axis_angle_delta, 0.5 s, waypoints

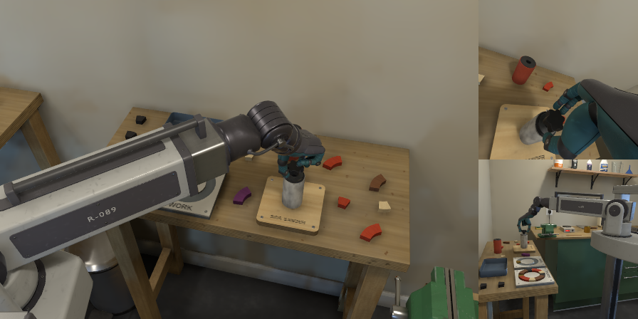R 377 -534 147, 0 2 -100, 67 -74 -1, 43, tips 16 19 121, 23 76 123, 6 76 122, -8 30 75, -17 31 65. Base. Camera -318 -426 883, 70 2 -71, 0 -100 -2

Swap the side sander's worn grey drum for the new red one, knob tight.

position: 0.1 0.1 0.1; rotation: -0.01 0.01 -1.00 67.8; gripper: 3.7; thumb: -0.2 0.5 0.1; index: 0.0 -0.4 0.0; middle: 0.0 -0.3 0.1; ring: -0.1 0.1 0.3; little: -0.1 0.2 0.5
base: 0.0 0.0 0.0
